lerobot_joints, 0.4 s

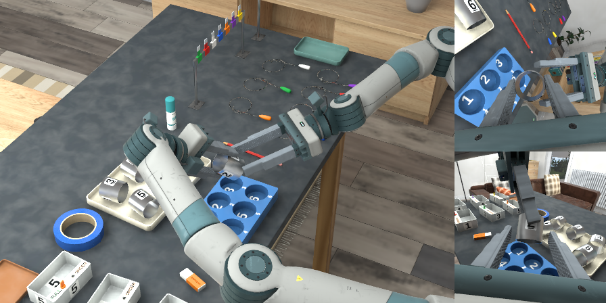R joints 104 36 -98 114 -146 28 -105, 694 48 955, 61 75 -26, 76 -64 -7, 69. L joints 100 25 -83 51 140 -90 5, 724 84 958, -20 -75 -63, -38 -53 76, 52. Torso joints 448. Camera 39 1142 2065, 41 -64 -65, -85 -53 -1
{"right_j1.pos": 103.9, "right_j2.pos": 36.1, "right_j3.pos": -98.3, "right_j4.pos": 114.5, "right_j5.pos": -146.4, "right_j6.pos": 27.7, "right_j7.pos": -105.2, "right_grip.pos": 54, "left_j1.pos": 100.5, "left_j2.pos": 25.3, "left_j3.pos": -83.3, "left_j4.pos": 51.1, "left_j5.pos": 140.0, "left_j6.pos": -90.4, "left_j7.pos": 5.1, "left_grip.pos": 41, "t1.pos": 447.7}

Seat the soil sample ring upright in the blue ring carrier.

{"right_j1.pos": 111.4, "right_j2.pos": 42.6, "right_j3.pos": -103.6, "right_j4.pos": 120.3, "right_j5.pos": -139.9, "right_j6.pos": 25.0, "right_j7.pos": -107.2, "right_grip.pos": 54, "left_j1.pos": 104.7, "left_j2.pos": 25.9, "left_j3.pos": -88.2, "left_j4.pos": 61.0, "left_j5.pos": 128.0, "left_j6.pos": -83.6, "left_j7.pos": 6.2, "left_grip.pos": 33, "t1.pos": 447.2}
